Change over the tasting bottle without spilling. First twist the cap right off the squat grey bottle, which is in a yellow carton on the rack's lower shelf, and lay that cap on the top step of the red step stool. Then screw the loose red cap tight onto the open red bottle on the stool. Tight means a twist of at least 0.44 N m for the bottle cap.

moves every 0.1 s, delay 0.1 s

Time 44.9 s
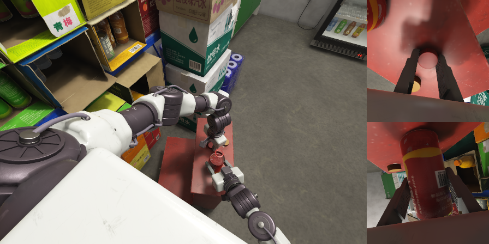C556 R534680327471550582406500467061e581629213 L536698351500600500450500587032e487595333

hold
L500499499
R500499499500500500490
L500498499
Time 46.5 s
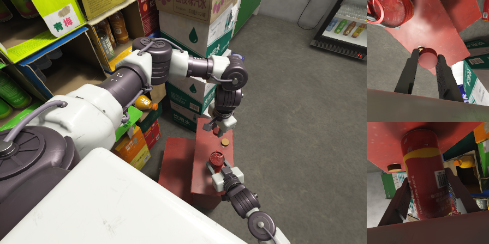C556 R535681327471550582406500467058e581629213 L536656346501600501450500587031e480566348

L500472456e516461500
Re502500502 L500483451e521466497
Re503502501 L499491456e520475495
L499495469e515489496
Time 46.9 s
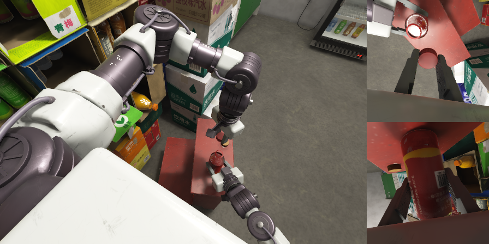C556 R535681327472550582406500467058e581629213 L536644331500600501450499587031e486550349

L500497483e509496498
hold
hold
hold
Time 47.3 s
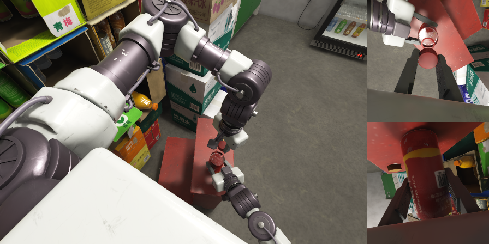C556 R535680327471550582406500467058e581628213 L536642323500600500450500587031e490546348

L500512499
L500524499
L499527499
L499520499
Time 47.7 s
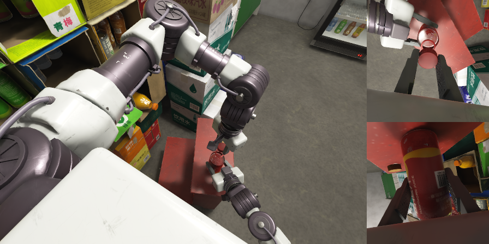C556 R535680327471550582406500467058e582628213 L536647323499600500450500587031e490549348

L499514499
L500510499500503499500
L500506499500521499500
L500502499500541500500e504494499
